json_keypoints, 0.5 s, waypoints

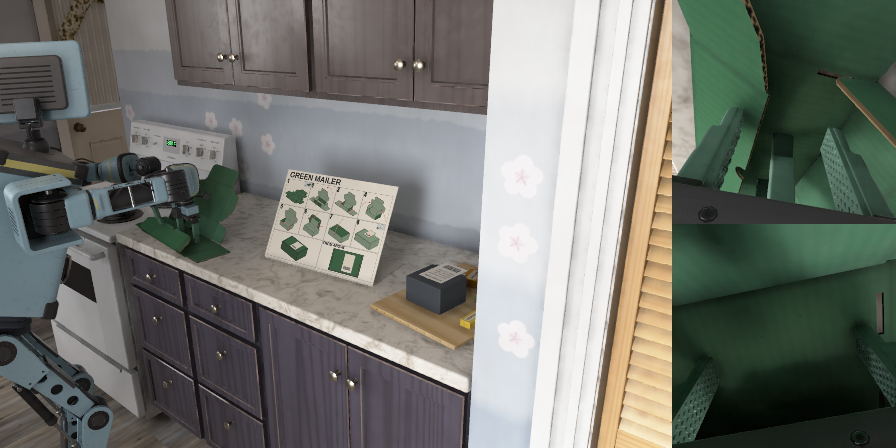R 526 26 15, 1 0 -100, 6 -100 0, 99. L 506 143 51, 10 -39 -92, 99 9 7, 58. Base. Camera -256 -1856 765, 57 74 -35, 78 -62 -3
{"right": {"points": [525.1, 26.4, 134.7, 522.4, 85.9, 14.7, 529.7, -33.2, 14.8]}, "left": {"points": [494.5, 189.0, 161.6, 544.7, 146.2, 54.0, 467.3, 139.1, 48.9]}, "base": [0.0, 0.0, 0.000]}

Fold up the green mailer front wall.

{"right": {"points": [526.1, 28.4, 117.8, 522.4, 86.0, -3.5, 530.4, -34.3, -0.9]}, "left": {"points": [465.0, 191.0, 190.1, 496.6, 147.1, 81.3, 459.1, 143.5, 78.4]}, "base": [-0.1, -0.1, 0.000]}
